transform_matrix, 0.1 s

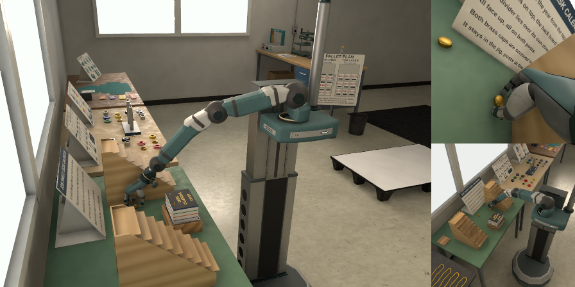R -106 -688 835, 0 0 -100, -26 -97 0, 21, tips 15 22 124, 15 72 125, 6 44 74. Base. Camera 1361 -820 1750, -87 31 -38, 33 94 2
matrix: 0.966 -0.260 0.004 -0.106 -0.260 -0.966 0.001 -0.688 0.004 -0.002 -1.000 0.835; gripper: 0.021; thumb: 0.015 0.022 0.124; index: 0.015 0.072 0.125; middle: 0.006 0.044 0.074
base: 0.000 0.000 0.000

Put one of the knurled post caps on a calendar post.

matrix: 0.965 -0.261 0.002 -0.106 -0.261 -0.965 0.001 -0.688 0.002 -0.002 -1.000 0.835; gripper: 0.019; thumb: 0.015 0.024 0.124; index: 0.015 0.069 0.126
